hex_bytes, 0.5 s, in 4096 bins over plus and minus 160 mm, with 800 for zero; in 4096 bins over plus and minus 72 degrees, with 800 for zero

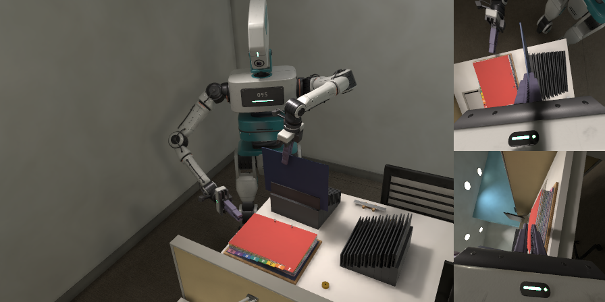R -63 1075 1288, 52 2 -86, -7 100 -2, 9. L 156 842 1343, -14 98 16, 62 -4 78, 3. Base. Camera 1891, -5 50 87, 99 11 0

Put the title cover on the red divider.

6FF5905B18E081865EDC0A0380A3DB800800800FF0800800800
